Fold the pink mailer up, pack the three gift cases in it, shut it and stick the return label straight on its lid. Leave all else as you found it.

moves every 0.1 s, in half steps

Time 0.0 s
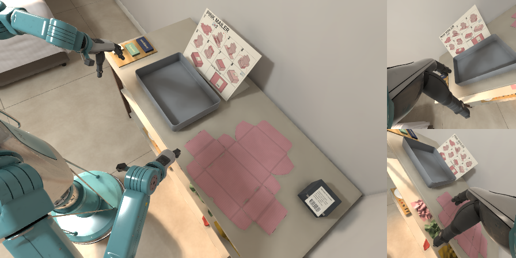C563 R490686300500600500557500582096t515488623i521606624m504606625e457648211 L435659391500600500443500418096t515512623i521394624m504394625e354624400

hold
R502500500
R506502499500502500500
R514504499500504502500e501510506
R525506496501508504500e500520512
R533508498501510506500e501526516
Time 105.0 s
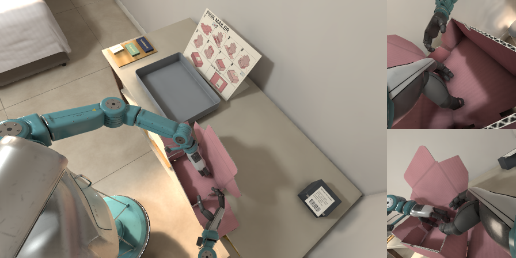C563 R533721282455517588588489547054t518515624i521583625m505585625e471723193 L527738317518598511442502581062t514491624i521414625m504414625e439678350

R505506505503500496500t498500500i500496500m500496500
R505508505503500496500m500495500
R505508505503500494500
R505508507503500494500t497502500m499500500
R503508507503500492500t497509499i500494500m500498500
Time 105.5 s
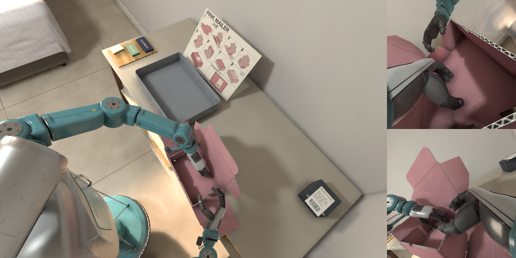C563 R534721282456516588587485546049t518516624i521579625m505581625e471723195 L527738317518598511442502581062t514491624i521414625m504414625e439678350

R505508507503500492500t498514498i500490499m500496500
R505508505503500494500t498510498i500492499
Rt498502500i500498500m499495500
Rt497495501i500503500m499498500
Rt497493501i500505500
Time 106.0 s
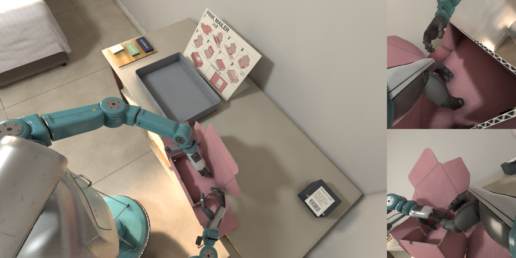C563 R534722283457516589587480546034t518526623i521572625m504577625e471724197 L527738317518598511442502581062t514491624i521414625m504414625e439678350

Rt497493501i500504500
Ri500503500
Rt497494500m500501500
Rt497494500i500502500
hold
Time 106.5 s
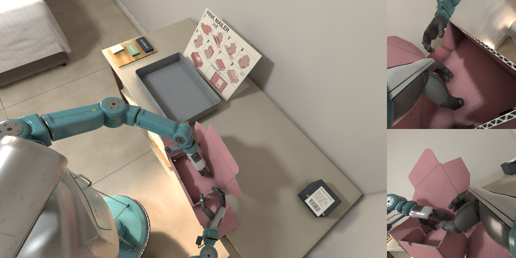C563 R534721283457516589587480545040t519522624i521576625m504578625e471724197 L527738317518598511442502581062t514491624i521414625m504414625e439678350

hold
Rt496495500
L497514504500502502500
Rt496493500i500503500m500502500 L495492493499512504500
Rt496490501i500505501m500504501 L495462481499518506500
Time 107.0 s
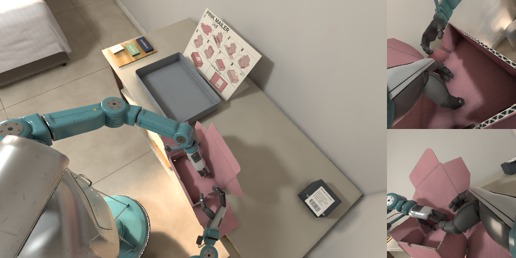C563 R535722283457516589587481546044t519520624i521579625m505579625e471724197 L526736316517598510446501584062t515491624i521414625m504414625e439678350

R498506502498500502500t496489500i500506500m499506500 L496430475497518506500
Rt495490500i500504500m499505500 L494414479499516506500t500502500i500499500m500499500
Rt495491500m499504500 L492404486499508506500e508444512
R498508500500500502500t494492500 L491396494497502506500e503440519
Rt493492500 L489398506e498446522
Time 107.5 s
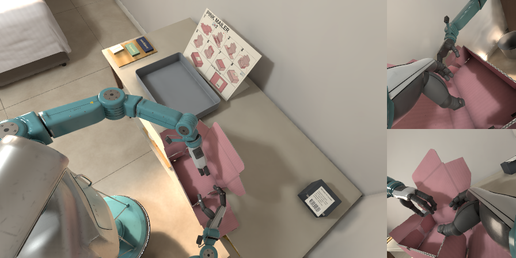C563 R534721283457516589587482546059t518510625i521583625m505585626e471724196 L524712312513599507453500588064t515493624i521414625m504414625e442666352

L486410520495500503500t501497500i500503500m500504500e492458523
Rt493495499m498500499 L480428541491500504500t501494500i500504500m500502500e483470527
Rt492496499 L473448560487500506500t500498500i500502500m500501500e475484534
L467470579485498505500t500497500i500502500m500501500e464498542
Rt492496498m498500500 L462486595484498507500t500501500e460508541
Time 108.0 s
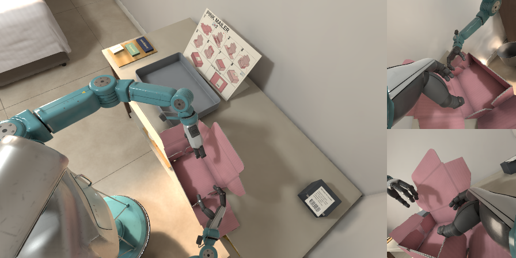C563 R534721283457516589587482545061t517509625i521583625m504585625e471724196 L517697326510599497452507588058t515489624i521417625m504416625e436659361

L461498603483498505500e456512539
Rt491496499m498500501 L458506604483498503500
Rt491496499 L455514603486498501500
L453524601488500500500
L453530599490500498500
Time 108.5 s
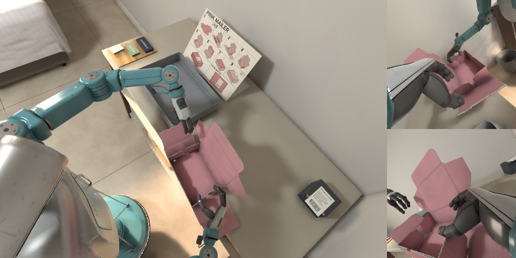C563 R534720283457516589587482545060t516509624i521583625m504585625e471724196 L506699350509598485451518586058t515490624i521418625m504417625e424664370

L454536595490500498500
L458544584492500497500
Rt492497499m499499500 L467554567494500497500
L481572539496500497500e496522497
L493574515496500499500
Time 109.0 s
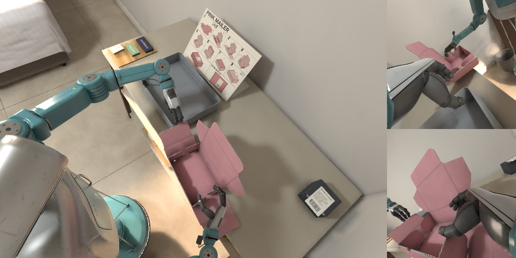C563 R534721283457516589587482545059t515510624i521583625m504584626e471724196 L496714369512597478452526584058t515490624i521418625m504417625e419669372

L499548504
Rt492496500 L500518500
Rt492495500
Lm501496501
Rt492495499
Rm499500500 Lm501495501
Lm501494501
Rt492495498 Lt500499500
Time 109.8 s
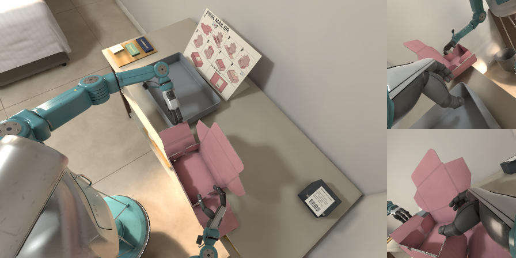C563 R534721283457516589587482545059t515510625i521583625m504584626e471724196 L496717370513596477452527583056t515490624i521418625m504420625e420671371

Rt492494498 Lm501494501
Rm499501499 L502506488502502500500m501494501
L502508480500502500500m501494501
L507496475m500496501
L514484466500502500500
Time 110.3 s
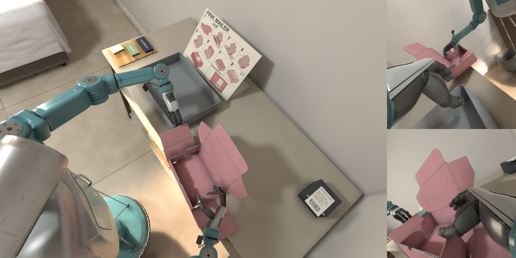C563 R534721283457516589587483546062t514507624i521583625m504585625e471724196 L496717367514596476452528583057t515489624i521418625m504416625e418673371

Rt494497499 L520476459500502500500
Rt499504500i500498500m500499500 L522476455
Rt501509500i500495500m501498500 L524482456
L525488454m500498500
Rt499506500i500498500m500497500 L526498450
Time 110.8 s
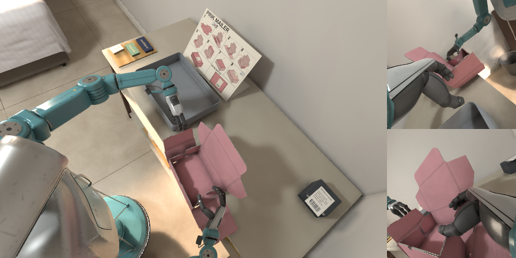C563 R534721283457516589587483546054t517513624i521580625m505585625e471724196 L502710357515596475453529583059t515489624i521418625m504413626e419672371

Rt498501500i500501500 L528510448m500502500
Rt498498500i500503500m499499500 L528518448m500503500e521502486
Rt498500500i500498500m499497500 L528518448m500504500e521502486
Rt498505500i500495500m499496500 L525512452m500503500
R498506500498498502500t498507500i500493500m499495500 L522510455m500502500
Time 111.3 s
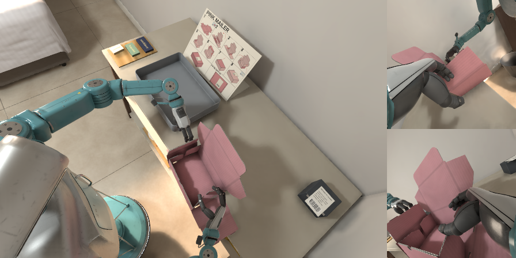C563 R534721283457516589587482545051t517515624i521579625m505582625e471724196 L508713345514596476453528584057t515489624i521418625m504416626e424673368

R498508500497498504500i500496500 L516506470m500502500
R498508500497500504500t499502500i500501500 L506504487
Rt499498500 L502502498
Rt499497500i500503500m499500500
Rt499496500i500502500
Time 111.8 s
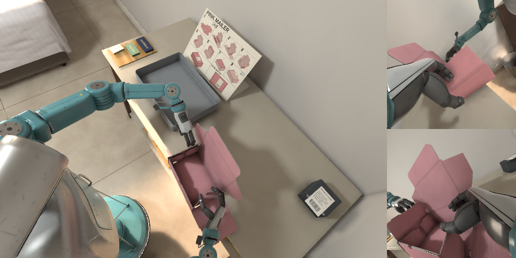C563 R534722283457517588587484546044t517519624i521577625m505579625e471724195 L510713341514596476453528584056t515489624i521418625m504418626e425674366

Lm499499499
Rt498497500i500501500
Rt498497500i500501500m499501500
Lm500498500
Rt498497500
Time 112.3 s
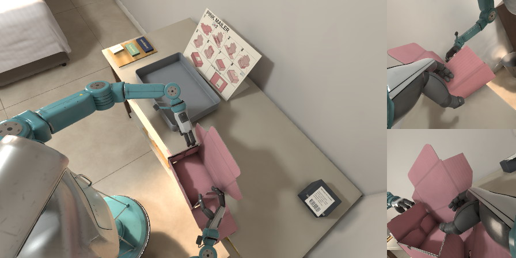C563 R534722283457517588587484546047t517517624i521579625m505579625e471724195 L510713341514596476453528584056t515489624i521418625m504418625e425674366

hold
Rt498502500i500495500m499496500
R500508500t499508499i500491500m499495500
R500510500t499515498i500488499m499493500
R500510500500502502500t499514497i500490498m499494499 Lm500498501
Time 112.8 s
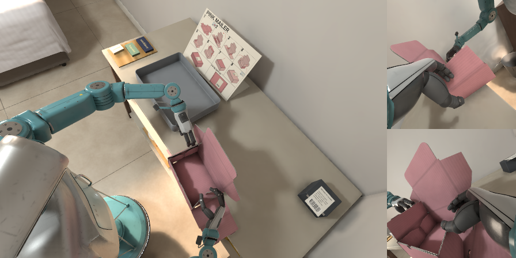C563 R534722283457517589587484546030t517526623i521569625m505574625e471724195 L510713341514596476453528584057t515489624i521418625m504417625e425674366

R500510500t499507499i500497500
Rt499498500i500503500m499499500 Lm501499501
R500508500t499493502i500506501m499501501
Rt499492502
Rt498492502i500504501m499501501
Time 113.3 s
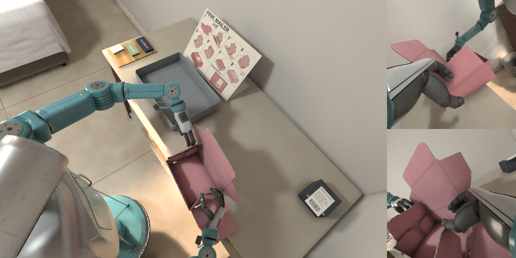C563 R534722283457517589588484545030t517527624i521571625m506574625e470724195 L510713341514596476453528583057t515489624i521418625m505417626e425674366

Rt498493501m499501500
Rt498493500i500502500
Lm500500499
Ri500501500m498501500
hold
R500506500497500506500t497495501
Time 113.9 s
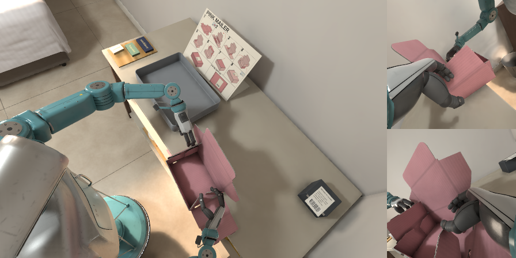C563 R534722283457517589588484545036t518524623i521574625m505574625e470724195 L510713341514596476453528583057t515489624i521418625m505417625e425674366

R502502498490500519500i500501500 Lm499500500
R505498497485500528500t497495501m499501500
R507496497484500532500t498493501i500505501m499506501
R505496497484500530500t499487500i500512500m499512500
R501498496488500522500t500485500i500514500m499513501
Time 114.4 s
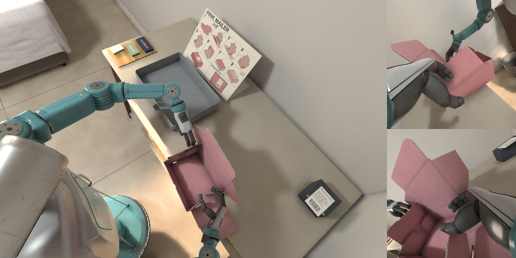C563 R534720282454517587589507545048t515515625i521579626m506577625e475721189 L510713341514596476453528584057t515489624i521418625m504417625e425674366

R499502494493500515500m498515500
R497504493494500511500m498513500
R497504493494500509500i500502500m497511499
R497506495496500509500m497509499 Lm500499501
R497506493497500508500t500497500i500504500m496510499 Lm501499501
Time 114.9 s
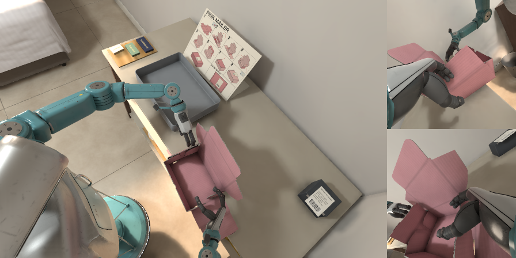C563 R533718281453517587588515545072t515504625i521590625m507591625e476719186 L510713341514596476453528584056t515489624i521418625m504417625e425674366

R497506493497500506500t500491500i500509500m496515499
R497506493497500506500t500487499i500511500m495520498
R497508495t500487498i500509499m494521497
R495510495500500502500i500507499m493518497
R495510495
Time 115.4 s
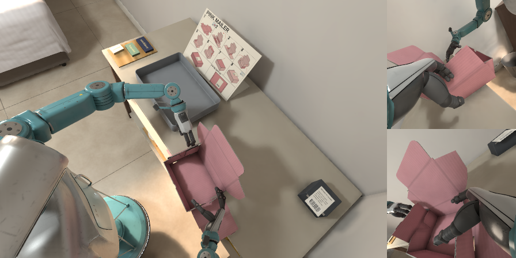C563 R532718280453517587588516544096t515489623i521603625m507613624e475719185 L510713341514596476453528584057t515489624i521418625m505417626e425674366

R495510495500498502500i500503499m492506499
R497510495m491501500
R497510495499500504500m491498500 Lm499500499
R496508497499500504500m492496501
Rm493495500
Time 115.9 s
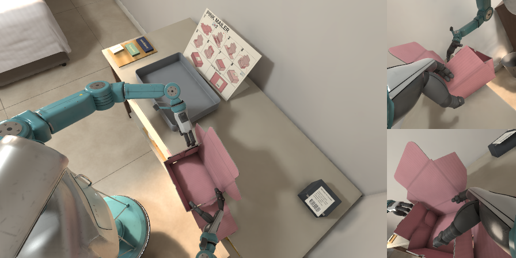C563 R530718278453517587588514545096t515487623i521605624m504615624e473719184 L510713341514596476453528584057t515489624i521418625m504417625e425674366

Rm494495500
R502510500m495496500
Rm496497500
hold
Rm496499500
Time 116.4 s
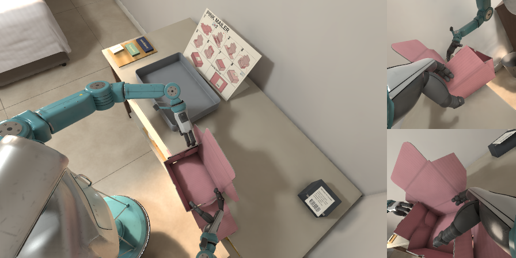C563 R531718278453517587588514545096t515488623i521606624m503606625e473719184 L510713341514596476453528584057t515489624i521418625m504417625e425674366

hold
Rm497500501 Lm501499500
Lm501499501
hold
Rm497500500
hold
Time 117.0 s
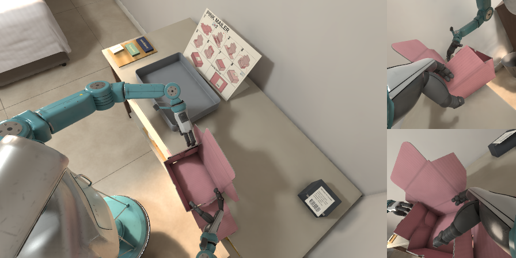C563 R531718278453517587588514545096t515488623i521606624m504606626e473719184 L510713341514596476453528583057t515489624i521418625m504417626e425674366

hold
hold
hold
hold
Rm497500499
hold
Lm499500499
Rm497501500
hold
hold
hold
hold
hold
Lm501500500
Rm497501500 Lm501500501
hold
hold
Lm500499500
hold
hold
hold
Rm497500500
hold
hold
Lm499499500
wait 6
Rm496500499 Lm500499500
hold
R500508500500500502500
R498512498503500494500 Lm501500500
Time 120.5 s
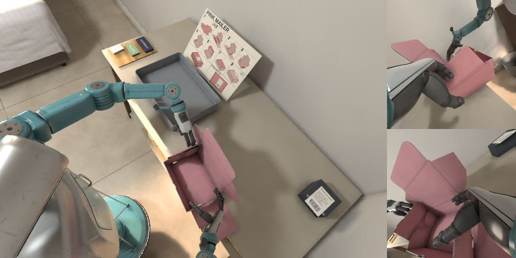C563 R531718278453517587588514545096t515488623i521606624m504606625e473719184 L510713341514596476453528584057t515489624i521418625m504417625e425674366

R498516498506500487500
R498518500507500485500m497501500
R498516500507500485500t500506502i500495502m499495501
R498514500506498489500t500509502i500493502m500497501
R500512500505498493500t500512503i500491502m500496501
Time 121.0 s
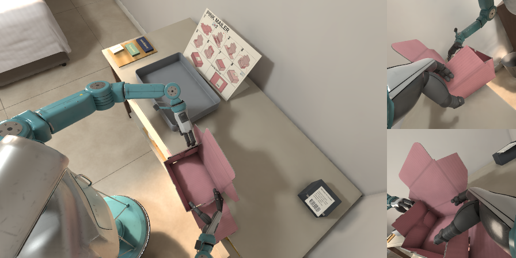C563 R530721278455517588589498546094t516493625i521600626m505604625e469721187 L510713341514596476453528583057t515489624i521418625m505417625e425674366

R502510502503500494500t500513502i500492501m499496500
R504508503t499513501i500493501m499495500
R504506503t498517501i499490501m499493500
R504506503502500500500t498515500i499490501m499493501
R503506505502500498500t498512499i500491500m499494500
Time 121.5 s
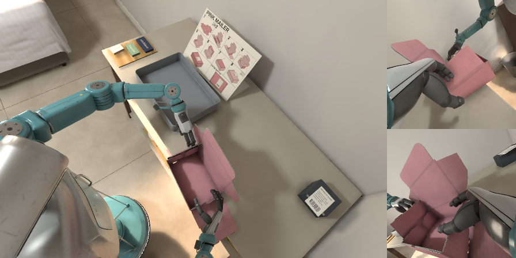C563 R531721279456517588589494545063t517514626i520586627m505597626e469722189 L510713341514596476453528584057t515489624i521418625m505417625e425674366

Rt499508498i500494499m499494500 Lm499499499
R501506504t499507498i500495499m499494500
R501506504500500498500i500495498m499489499 Lm499499500
R503506505t499498499i500500499m499492499
Rt499494500i500503500m499495500
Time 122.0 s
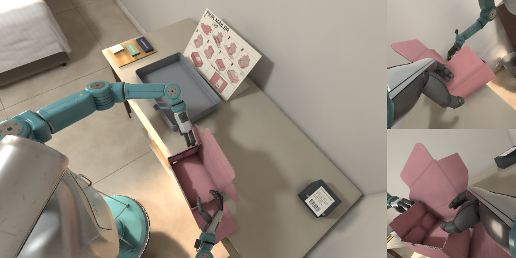C563 R531722279457517589589492545047t517521624i521579625m506588625e469723190 L510713341514596476453528584057t515489624i521418625m504417625e425674366

R502506502502498498500t499492500i500504500m499498500
R501506504t498491500i500504500m499498501
R503506505500500498500t498492500
R501508504501500496500t497493500
R501508504503500496500t496494500m498499500
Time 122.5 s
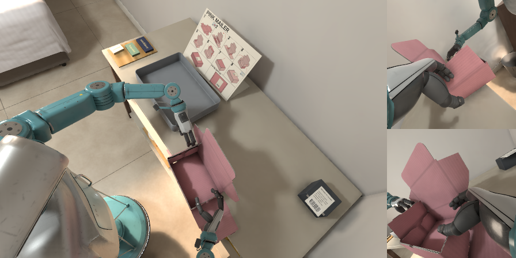C563 R532722280457517589589489545059t519511625i521584626m505586625e469723191 L510713341514596476453528584057t515489624i521418625m504417625e425674366

R501508504t495495500m498499500 Lm501500500
R502508502500500498500t494495500
Rt494496499m498499500
Rt493497499
Rt495499499
